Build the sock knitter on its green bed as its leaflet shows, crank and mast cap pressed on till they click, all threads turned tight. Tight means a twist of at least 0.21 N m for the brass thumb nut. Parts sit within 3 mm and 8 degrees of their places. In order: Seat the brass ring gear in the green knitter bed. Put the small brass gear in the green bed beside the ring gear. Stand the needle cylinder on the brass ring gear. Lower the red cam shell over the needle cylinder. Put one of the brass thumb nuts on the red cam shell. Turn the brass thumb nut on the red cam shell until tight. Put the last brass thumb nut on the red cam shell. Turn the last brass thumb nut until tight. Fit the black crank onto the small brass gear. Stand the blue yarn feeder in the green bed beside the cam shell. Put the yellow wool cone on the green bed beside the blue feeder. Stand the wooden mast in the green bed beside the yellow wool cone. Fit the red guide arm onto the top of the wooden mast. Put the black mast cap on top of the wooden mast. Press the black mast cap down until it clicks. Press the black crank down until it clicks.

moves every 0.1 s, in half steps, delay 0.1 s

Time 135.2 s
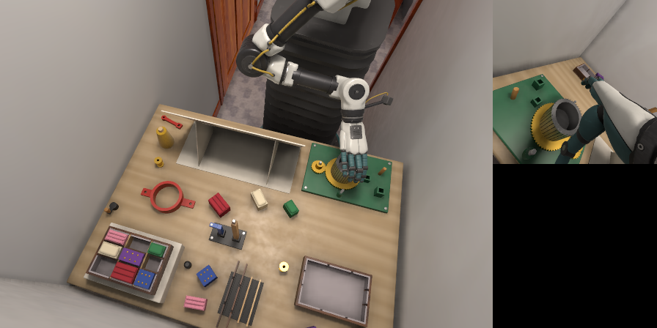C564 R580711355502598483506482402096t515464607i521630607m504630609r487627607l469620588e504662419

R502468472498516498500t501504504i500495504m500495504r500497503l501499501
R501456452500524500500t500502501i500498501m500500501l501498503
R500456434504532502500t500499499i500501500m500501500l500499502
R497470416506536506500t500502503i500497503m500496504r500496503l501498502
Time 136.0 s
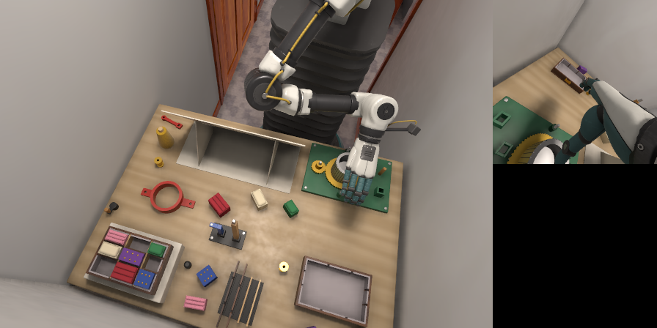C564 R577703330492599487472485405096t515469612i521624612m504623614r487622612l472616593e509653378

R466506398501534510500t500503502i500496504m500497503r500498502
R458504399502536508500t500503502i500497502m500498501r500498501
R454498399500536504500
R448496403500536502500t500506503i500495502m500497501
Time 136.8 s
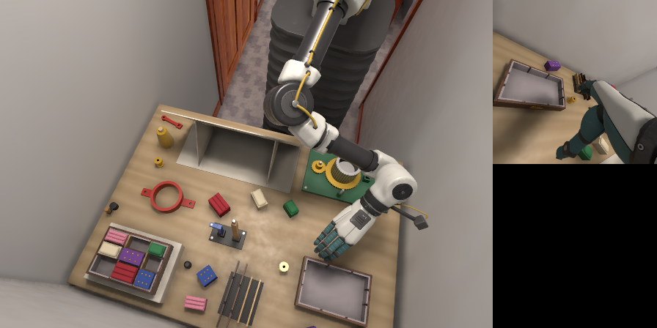C564 R556704287482598497427485434096t515476616i521617617m504618618r488619614l472615594e522633352

R434476434494536492500
R433476444494534492500
R439476454494530492500
R454480467496524494500
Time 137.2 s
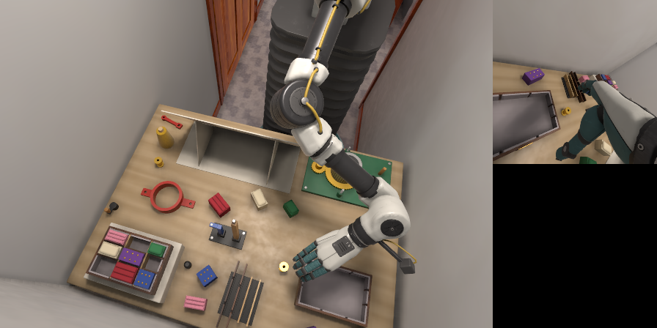C564 R544701274488599498413488453096t515476616i521617617m504619618r488619614l472615594e524629349

R469486482498516496500
R486492495
hold
hold
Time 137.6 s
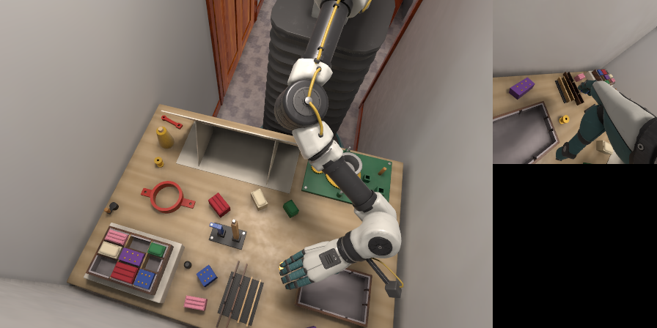C564 R537699269491600499407491464096t515476616i521617617m504619618r488619614l472615594e526628348

hold
hold
R500494506
R498492508
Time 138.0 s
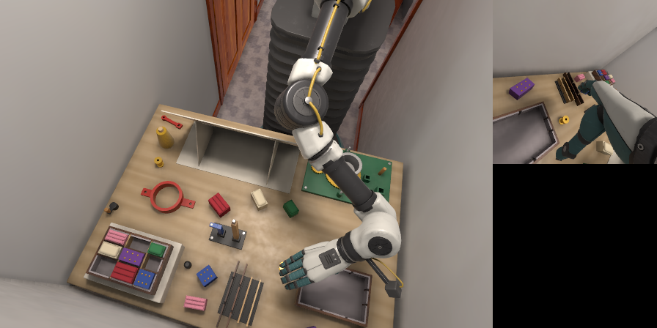C564 R537699269491600498407491464096t515476616i521617617m504619618r488619614l472615594e526628348

R498492508
hold
hold
hold
B500499497
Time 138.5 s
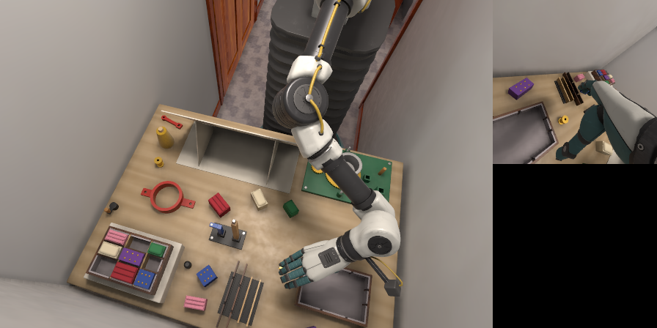C564 R537698269491600498407491464096t515476616i521617617m504619618r488619614l472615594e525626347

B498496486
B495492470
B493488454
B491485441
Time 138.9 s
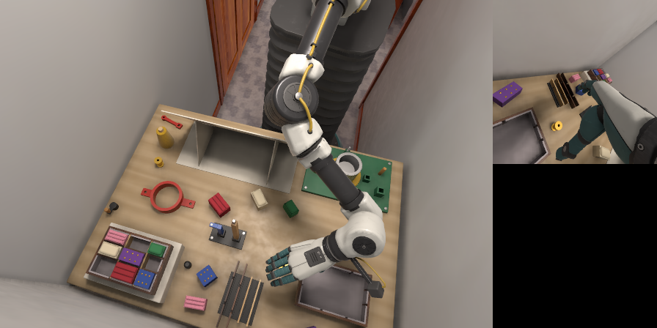C564 R524698270490600499405490469096t515476616i521617617m504619618r488619614l472615594e519626348

B489483433
B489482429
B489483430
B490484435
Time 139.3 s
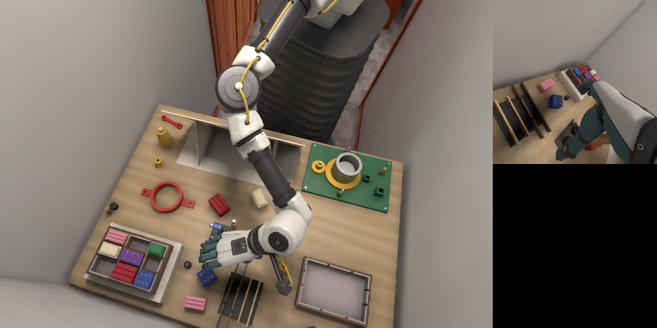C564 R475699281491600501401491491096t515476616i521617617m504619618r488619614l472615594e486626359

B491487447
B494490460
B497495477
hold
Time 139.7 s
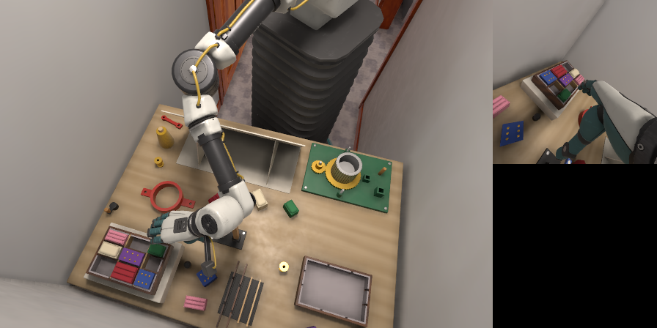C564 R450698291491600502400491502096t515476616i521617617m504619618r488619614l472615594e471625367

hold
hold
hold
hold
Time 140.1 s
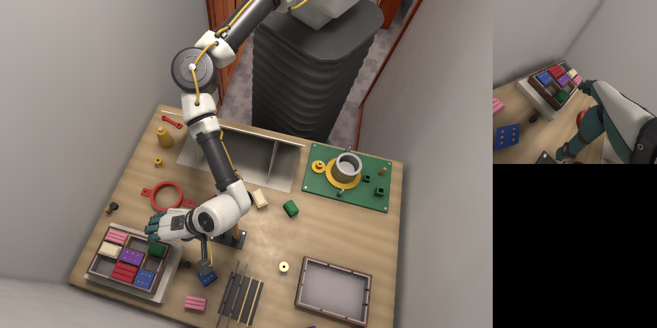C564 R450698291491600502400491503096t515476616i521617617m504619618r488619614l472615594e470626368

hold
hold
hold
hold
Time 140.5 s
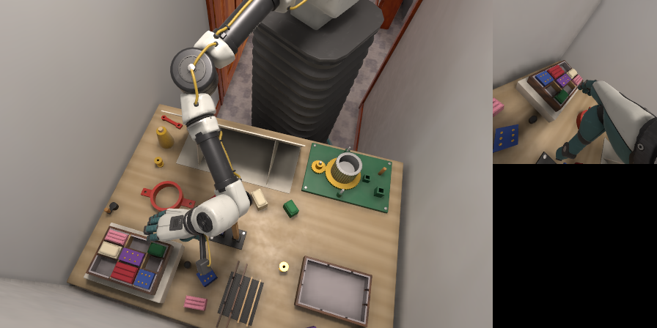C564 R450698291491600502400491503096t515476616i521617617m504619618r488619614l472615594e470626368

R494498506503506497500
R481502513504512494500
R456500520506522494500
R431492527503530497500
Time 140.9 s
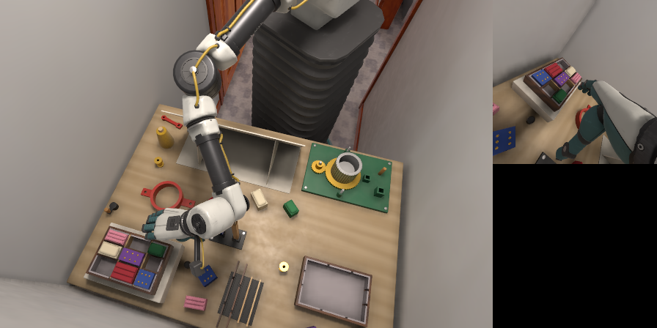C564 R445699293494600505401494511096t515476616i521617617m504619618r488619614l472615594e471628368

R425498540497536499500
R430510553490538501500
R446530568487538500500
R461546582489538500500
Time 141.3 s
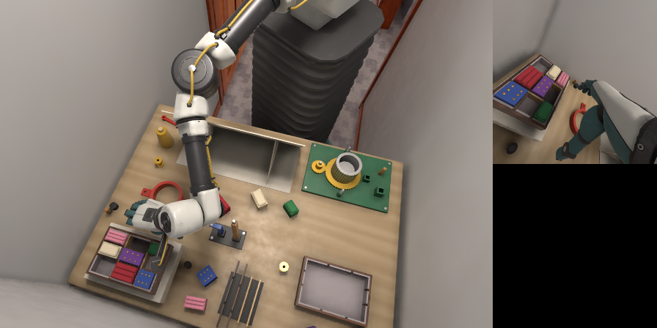C564 R431703302497600502407496537096t515476616i521617617m504619618r488619614l472615594e468624368

R475554592493538498500
R484554599497538497500
R489548600499536496500
R492542596501534496500
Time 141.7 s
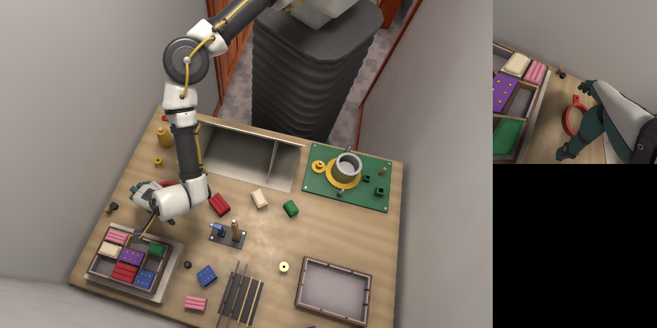C564 R426715321499600499420500560096t515476616i521617617m504619618r488619614l472615594e464618371

R496528578503526497500
R500514553504518499500
R502502529
R505496513500504500500
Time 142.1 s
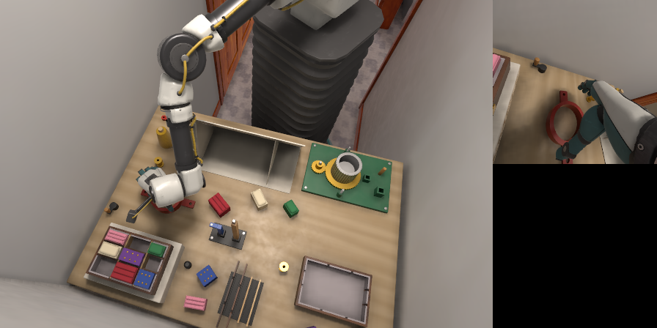C564 R425721332500600500429500571096t515476616i521617617m504619618r488619614l472615594e463618373

hold
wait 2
R503492503
R503490503
hold
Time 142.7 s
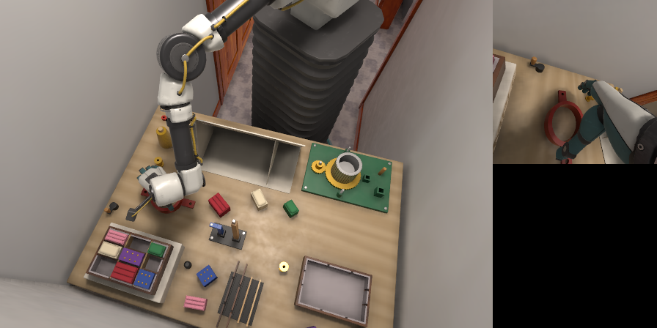C564 R425721332500600500430500571096t515476616i521617617m504619618r488619614l472615594e463617373

R505490502
hold
hold
hold
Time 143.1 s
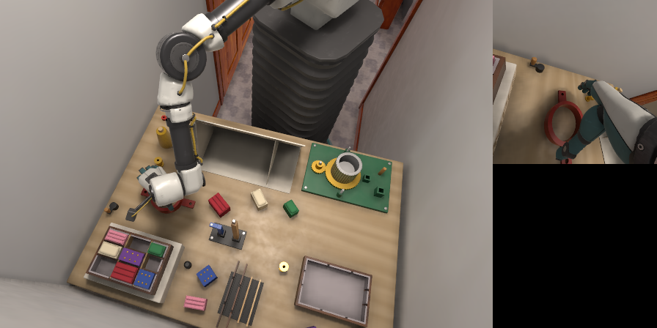C564 R425721332500600500430500571096t515476616i521617617m504619618r488619614l472615594e463617372

R508504504500504500500
R511516507500510500500t500502501i500498502m500497502r500498502l500498502
R515532507500512500500t500504502i500499501m500498501
R515538505501510502500t500512505i500494502m500496501r500496503l500497503
R513538506500508500500t500504502i500497501m500499500
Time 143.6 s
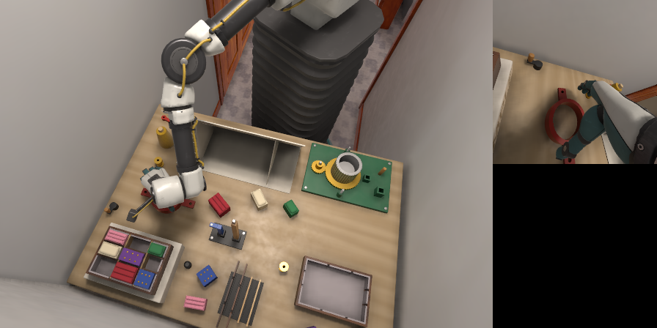C564 R426724332500600500434500575096t515477617i521616618m504617619r488617616l472614595e463626377

R508530506t500511503i500492503m500496501r500498501
R503520503t501522505i500487505m500492502
R503512503t500493497i500501500m500499501
R503504503t500495499i500505498m500502500r500496502l500496503
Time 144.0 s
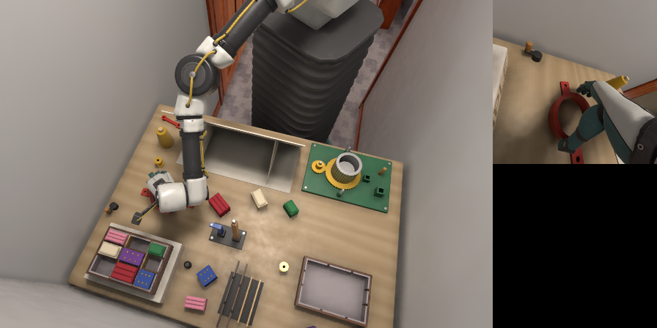C564 R427732333501600500436500577096t515490622i521607622m504612620r488614618l472612597e469640379

Rt500504501i500499500m500501500
Rt500521504i500491503m500495501r500501499l500501499
Rt500497500i500500501m500497503r500496502l500494504
Rt500490498i500507498
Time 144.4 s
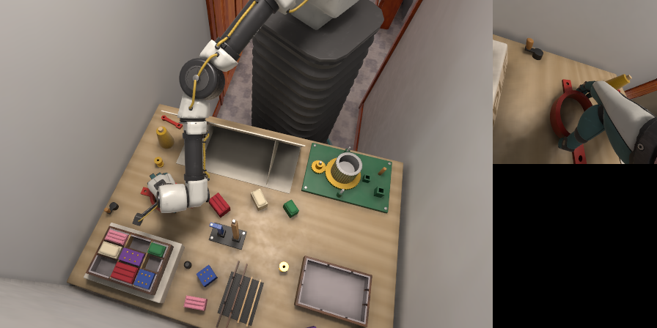C564 R427734333501600500436500577096t515492622i521608621m504611621r488612619l472609599e471642379

R503494503t500497500i500503499m500503500r500497502l500498502
Rt501520504i500491503m500496500r500498501l501500500
Rt501538504i500481506m500490501l500501500
Rt500497500i500498502m500496503r500495501l500496502
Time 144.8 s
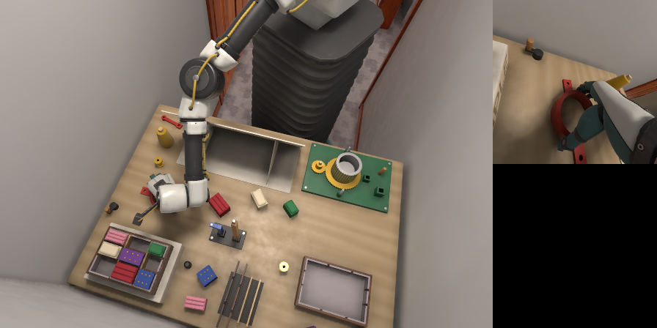C564 R427734333500600500436500577096t515494624i521609622m504610623r488608621l472605602e471642379

Rt500502501i499497501m500498501r500499501l499500500
Rt500520502i499489503m500494501r500499501l500501499
Rt501541500i499482503m500491500r500502500l500502499
Rt501538500r500495501
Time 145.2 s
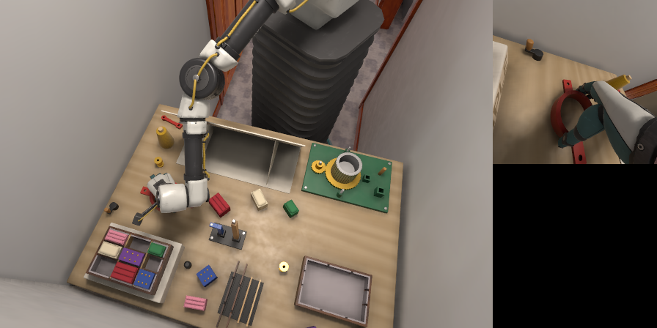C564 R427733333500600500436500577096t515492624i521608622m504609624r488607622l472604602e471642379

R504496505t501541501i499475506m501483503r500492502l500496502
Rt501539501i499474507m501481503
Rm501482503
R505500502i499475506m501484502r501495501
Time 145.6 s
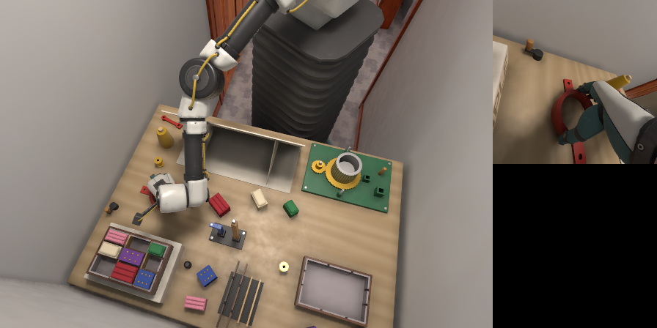C564 R427733333500600500436500577096t516494625i521608623m504608624r487606622l472601604e470642379

hold
R505502502
hold
R506504504
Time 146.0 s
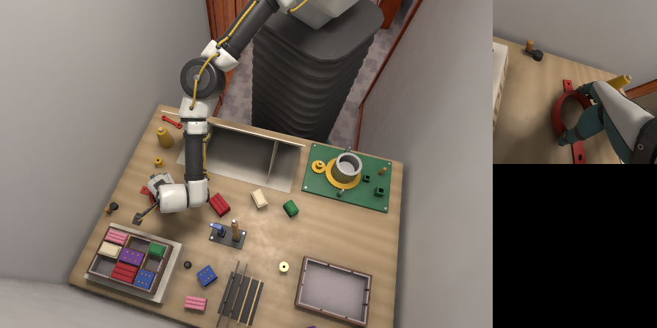C564 R427733333500600500436500577096t516493625i521609623m504608624r487606622l472600604e471643378

Rt500543501m501485502
hold
R508506504
hold
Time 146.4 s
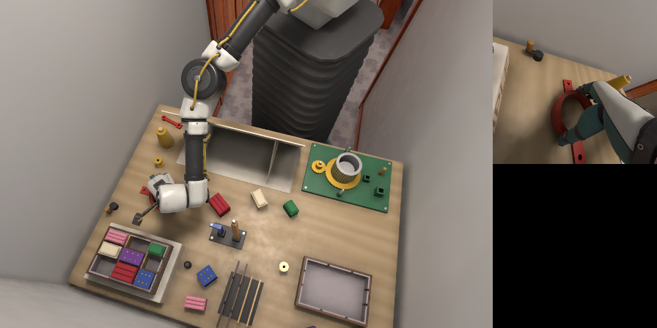C564 R427733333500600500436500577096t515493625i521609623m504609624r487606622l472600604e472643378

R508508506
R506508506
hold
hold
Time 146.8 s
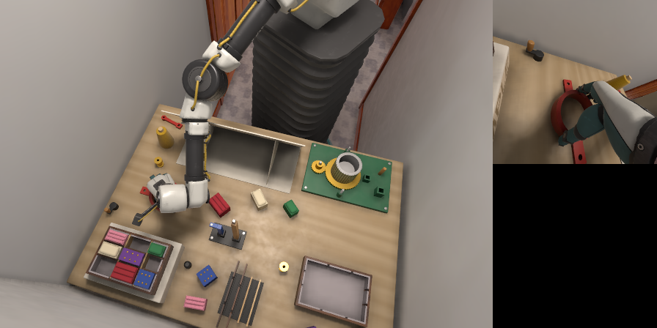C564 R427733332500600500436500577096t515493625i521609623m504609624r487606622l472600604e472643378

Rt499543501i498475506m501485502r502494501
R506504506
R506492506
R506474504500500500500
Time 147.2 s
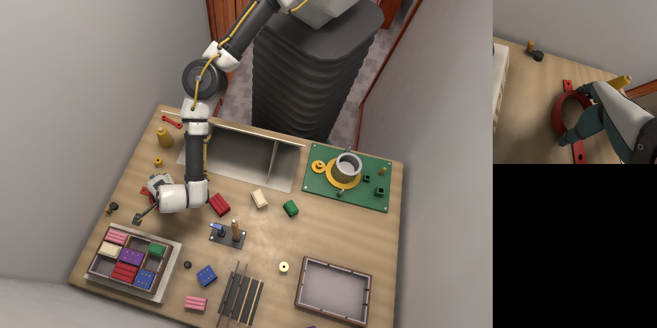C564 R427733333500600500436500577096t515493625i521609623m504609625r487606622l472600604e472643378

R505450502
R503430501
R506424498501496502500
R504426475502482506500
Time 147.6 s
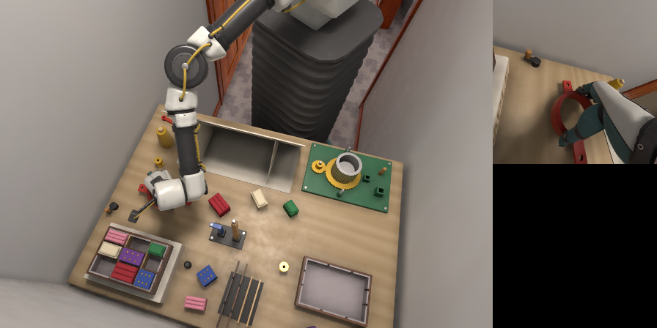C564 R427725333500600500436500577096t515493624i522609623m504608625r487606622l472600604e464630378

R501430451506470511500t501543501m502487501r501494502
R499434437507464513500
R501438438507464513500
R506440440507462513500
